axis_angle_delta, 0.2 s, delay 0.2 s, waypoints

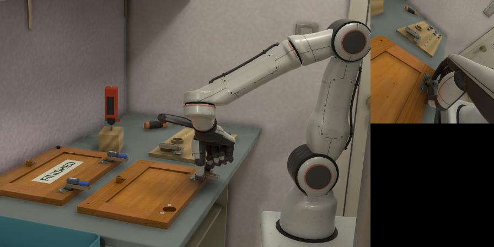R 356 -99 822, -1 -3 -100, -25 -97 3, 13, tips 24 43 154, 25 91 156, 9 62 105, -14 57 93, -30 55 84. Camera 274 1383 1391, 10 -96 -26, -99 -11 3

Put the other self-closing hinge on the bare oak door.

position: 0.4 -0.8 3.2; rotation: -0.02 -0.55 -0.84 0.6; gripper: 1.3; thumb: 0.0 0.0 0.0; index: 0.0 0.0 0.0; middle: 0.0 0.0 0.0; ring: 0.0 0.0 0.0; little: 0.0 0.0 0.0
